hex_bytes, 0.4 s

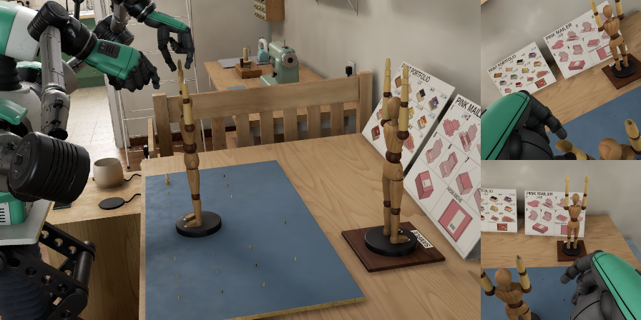R -238 249 1133, 10 82 57, 98 0 -18, 47, tips 15 4 124, 15 89 125, 6 44 74, -10 41 66, -21 39 59. L -163 246 1310, 7 99 -11, -97 5 -24, 9, tips 15 -29 125, 15 -63 126, 7 -44 70, -10 -41 64, -22 -39 58. Base. Camera 679, -3 36 93, 100 7 0

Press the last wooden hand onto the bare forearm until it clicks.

8008008008008008008288008008008008008008008008008008008008008008006F5800792800800800DFE7F78238018027CB80180180181C80980D813800800800800800800
